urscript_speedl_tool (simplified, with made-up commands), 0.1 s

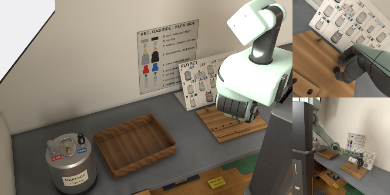R 519 1308 1472, 0 100 0, -43 0 90, 34, tips 19 30 148, 31 82 150, 8 83 150, -13 49 80. Base. Camera 2115, -2 64 77, 100 3 0

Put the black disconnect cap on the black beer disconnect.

speedl(in_tool([-0.005, 0.000, 0.052, 0.00, 0.00, 0.00]), a=5)
rq_move(180)
set_thumb([0.000, 0.000, 0.000])
set_index([0.000, 0.000, 0.000])
set_middle([0.000, 0.000, 0.000])
set_ring([0.000, 0.000, 0.000])
set_base([0.000, 0.000, 0.00])
